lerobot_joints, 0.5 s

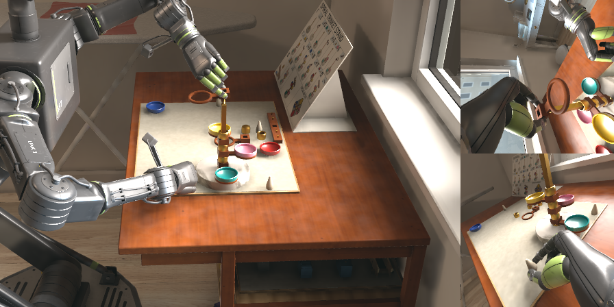R joints 72 61 -97 113 132 -27 -4, 368 -73 41, -46 65 -60, 82 58 0, 5, tips 15 31 124, 16 58 126, 6 44 67, -10 41 59, -21 40 54. L joints 110 30 -88 113 68 -60 3, 493 -6 254, 63 14 -77, -22 98 0, 11, tips 14 -28 124, 16 -64 125, 7 -45 63, -10 -43 56, -22 -42 51. Torso joints 293. Base. Camera 608 -1557 982, -5 86 -50, 100 7 2
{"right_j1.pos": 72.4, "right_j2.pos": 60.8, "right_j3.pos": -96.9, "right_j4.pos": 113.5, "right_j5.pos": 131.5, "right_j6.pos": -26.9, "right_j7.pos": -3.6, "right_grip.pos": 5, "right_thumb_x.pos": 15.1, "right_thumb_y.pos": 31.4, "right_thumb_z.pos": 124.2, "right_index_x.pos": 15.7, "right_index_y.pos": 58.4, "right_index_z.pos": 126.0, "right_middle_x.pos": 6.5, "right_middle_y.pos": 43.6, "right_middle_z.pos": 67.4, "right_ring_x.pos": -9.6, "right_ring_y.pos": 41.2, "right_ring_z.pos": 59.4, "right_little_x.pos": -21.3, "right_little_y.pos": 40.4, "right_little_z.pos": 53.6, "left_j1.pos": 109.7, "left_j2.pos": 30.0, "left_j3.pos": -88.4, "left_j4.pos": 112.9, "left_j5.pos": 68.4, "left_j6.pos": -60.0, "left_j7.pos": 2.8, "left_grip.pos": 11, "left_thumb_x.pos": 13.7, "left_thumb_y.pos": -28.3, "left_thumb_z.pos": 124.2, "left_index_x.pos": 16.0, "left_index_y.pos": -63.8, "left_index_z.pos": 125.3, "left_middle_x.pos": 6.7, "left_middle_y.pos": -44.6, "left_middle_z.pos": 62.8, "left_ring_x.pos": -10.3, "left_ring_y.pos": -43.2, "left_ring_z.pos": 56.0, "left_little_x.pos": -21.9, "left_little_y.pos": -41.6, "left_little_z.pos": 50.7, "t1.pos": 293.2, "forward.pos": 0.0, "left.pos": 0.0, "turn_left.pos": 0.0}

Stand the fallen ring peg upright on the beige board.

{"right_j1.pos": 71.1, "right_j2.pos": 60.7, "right_j3.pos": -96.3, "right_j4.pos": 113.1, "right_j5.pos": 132.6, "right_j6.pos": -26.4, "right_j7.pos": -4.5, "right_grip.pos": 0, "right_thumb_x.pos": 17.2, "right_thumb_y.pos": 36.7, "right_thumb_z.pos": 123.1, "right_index_x.pos": 16.9, "right_index_y.pos": 53.0, "right_index_z.pos": 124.5, "right_middle_x.pos": 6.4, "right_middle_y.pos": 43.5, "right_middle_z.pos": 67.2, "right_ring_x.pos": -9.6, "right_ring_y.pos": 41.3, "right_ring_z.pos": 59.3, "right_little_x.pos": -20.9, "right_little_y.pos": 40.5, "right_little_z.pos": 53.5, "left_j1.pos": 109.7, "left_j2.pos": 30.0, "left_j3.pos": -88.4, "left_j4.pos": 112.9, "left_j5.pos": 68.4, "left_j6.pos": -60.0, "left_j7.pos": 2.8, "left_grip.pos": 0, "left_thumb_x.pos": 16.7, "left_thumb_y.pos": -43.3, "left_thumb_z.pos": 120.2, "left_index_x.pos": 17.4, "left_index_y.pos": -48.5, "left_index_z.pos": 120.4, "left_middle_x.pos": 6.7, "left_middle_y.pos": -44.7, "left_middle_z.pos": 62.7, "left_ring_x.pos": -10.7, "left_ring_y.pos": -42.6, "left_ring_z.pos": 55.7, "left_little_x.pos": -21.4, "left_little_y.pos": -41.6, "left_little_z.pos": 50.6, "t1.pos": 293.3, "forward.pos": 0.0, "left.pos": 0.1, "turn_left.pos": 0.0}
